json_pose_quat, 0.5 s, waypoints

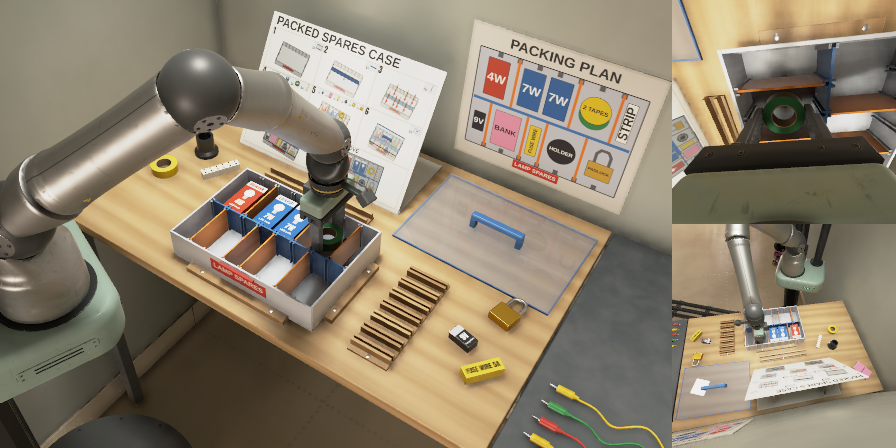R 531 -90 55, 0 0 -100, -93 -36 0, 56. Base. Camera -4 -884 1016, 41 59 -70, 83 -56 1
{"arm": {"position": [0.531, -0.090, 0.055], "rotation": [0.002, 0.826, -0.564, -0.001], "gripper": 0.056}, "base": [0.000, 0.000, 0.000]}

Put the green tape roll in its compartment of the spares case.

{"arm": {"position": [0.531, -0.090, 0.019], "rotation": [0.001, 0.826, -0.564, 0.000], "gripper": 0.046}}
